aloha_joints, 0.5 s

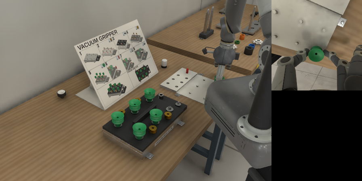R joints 8 43 -12 114 12 28 -3, 519 -151 840, 0 0 -100, 78 -62 0, 42, tips 0 -35 176, 30 123 158, 0 30 178, -30 122 160. Torso joints 818. Base. Camera -410 556 1510, 79 -24 -56, -28 -96 0
[0.142, 0.756, -0.203, 1.990, 0.209, 0.496, -0.052, 0.28, 0.000, -0.035, 0.176, 0.030, 0.123, 0.158, 0.000, 0.030, 0.178, -0.030, 0.122, 0.160, 0.818, 0.000, 0.000, 0.000]

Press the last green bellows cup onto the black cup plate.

[0.143, 0.755, -0.202, 1.992, 0.211, 0.494, -0.052, 0.14, 0.000, -0.010, 0.167, 0.030, 0.116, 0.165, 0.000, -0.008, 0.162, -0.030, 0.115, 0.165, 0.818, 0.000, 0.000, 0.000]
